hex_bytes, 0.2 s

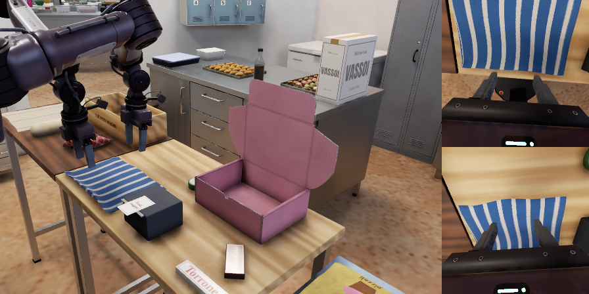R -260 490 1087, -7 100 -6, 68 0 -73, 66. L -382 490 974, 6 100 6, 68 0 -74, 66. Base. Camera 603, 1 41 91, 100 -3 0

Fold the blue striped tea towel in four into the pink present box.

80F7F284B80080080065A7FF7FE85180080080065D800800800
